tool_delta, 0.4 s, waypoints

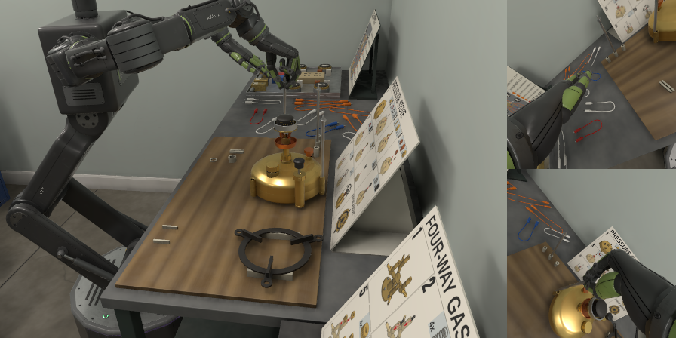R 60 334 1107, 4 100 -2, 99 -4 15, 0, tips 15 40 124, 24 51 126, 6 55 125, -10 43 56, -22 42 51. L -65 416 1437, -4 100 1, -98 -4 19, 30, tips 55 -104 74, 27 -144 97, 5 -153 102, -18 -145 97, -40 -123 85. Base. Camera 601, -3 46 89, 100 5 0

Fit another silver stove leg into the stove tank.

R491501503500500500501t499507498i499497499m500495498r500500500l501500501 L500500500500500500499t500500500i500501500m500501501l500500500 B500500500
